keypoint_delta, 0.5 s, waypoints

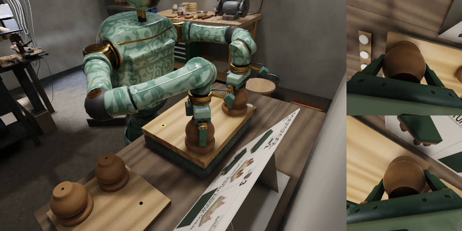R 60 438 510, 1 100 0, 2 0 -100, 97. L 227 440 703, 0 100 -1, -64 0 -77, 96. Base. Camera 568, -4 58 81, 100 7 0

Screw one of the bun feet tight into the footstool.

R500499500590499443407501558 L500500502468500597532499403 B500500500
